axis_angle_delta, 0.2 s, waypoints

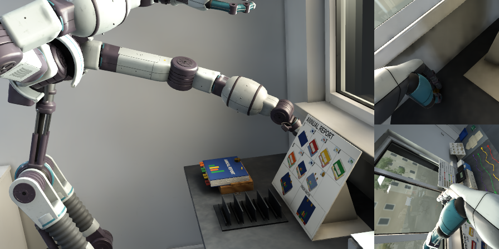R 626 -441 737, 95 30 -1, 27 -87 -41, 119, tips 21 -14 152, 30 130 154, 6 130 155. L 990 13 21, 0 -1 -100, -98 22 -1, 13, tips 21 -42 153, 33 -73 154, 9 -79 154. Base. Camera 396 -1630 740, 5 96 -28, 99 -9 -10

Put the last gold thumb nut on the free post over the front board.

right position: 0.0 0.0 0.0; rotation: -0.98 0.11 -0.17 0.3; thumb: 0.0 0.0 0.0
left position: 0.0 0.1 0.4; rotation: 0.59 -0.81 0.08 0.3; gripper: 0.0; thumb: 0.2 -1.8 -0.6; index: -0.1 0.9 -0.3; middle: 0.0 0.9 -0.3
base: 0.0 0.0 0.0
